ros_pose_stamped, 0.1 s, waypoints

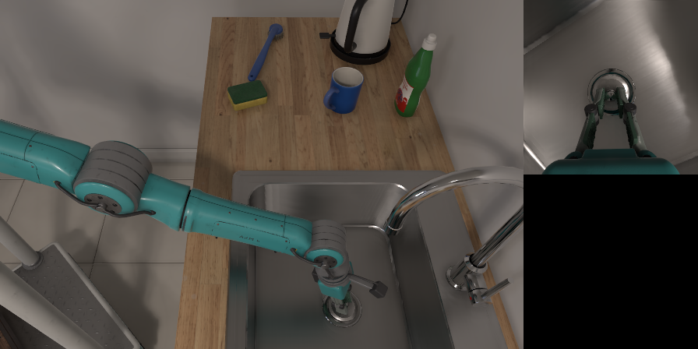R 795 -722 771, 10 -31 -95, -95 -31 0, 19. Camera 434 -804 1683, 43 41 -81, 70 -71 1
pose: {position: {x: 0.7949, y: -0.7219, z: 0.7706}, orientation: {x: 0.798, y: -0.580, z: 0.134, w: 0.097}}
gripper: {position: 0.0192}

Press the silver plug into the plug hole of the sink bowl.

pose: {position: {x: 0.7946, y: -0.7214, z: 0.7703}, orientation: {x: 0.800, y: -0.577, z: 0.133, w: 0.096}}
gripper: {position: 0.0434}
